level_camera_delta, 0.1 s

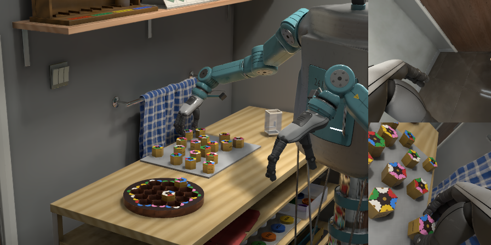R 16 723 2238, -5 100 7, -78 0 -63, 33, tips 16 23 124, 21 70 125, 4 71 125. L 246 509 1299, 0 100 0, 89 0 46, 96, tips 15 12 123, 21 -106 124, 4 -106 125. Base. Camera 767, 0 29 96, 100 0 0

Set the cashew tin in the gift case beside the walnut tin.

R500474499500500500484t501519495i500490497m500494498 L500500500 B500500500
